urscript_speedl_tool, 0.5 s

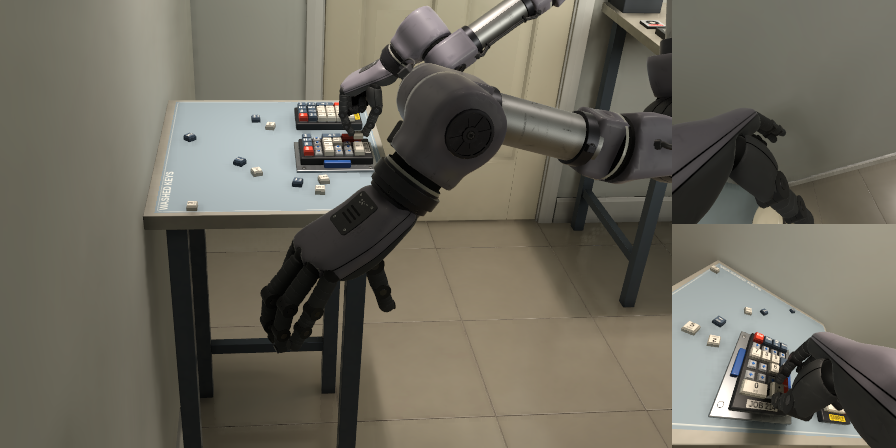R 65 644 1440, 0 100 1, -97 0 26, 3, tips 15 33 124, 21 59 125, 5 44 63, -12 42 56, -28 39 51. L 12 486 651, 0 100 0, 94 0 35, 96, tips 15 12 123, 26 -105 124, 5 -106 125, -16 -106 122, -40 -102 103. Base. Camera 700, 2 51 86, 100 -4 0

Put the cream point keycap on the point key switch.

speedl(in_tool([-0.001, 0.000, 0.009, 0.00, 0.00, 0.00]), a=5) # right
rq_move(255) # right
set_thumb([-0.004, -0.017, 0.004]) # right
set_index([0.001, 0.014, 0.006]) # right
set_middle([0.000, 0.000, 0.000]) # right
set_ring([0.000, 0.000, 0.000]) # right
set_little([0.000, 0.000, 0.000]) # right
speedl(in_tool([0.000, 0.000, 0.000, 0.00, 0.00, 0.00]), a=5) # left
rq_move(0) # left
set_thumb([0.000, 0.000, 0.000]) # left
set_index([0.000, 0.000, 0.000]) # left
set_middle([0.000, 0.000, 0.000]) # left
set_ring([0.000, 0.000, 0.000]) # left
set_little([0.000, 0.000, 0.000]) # left
set_base([0.000, 0.000, 0.000])
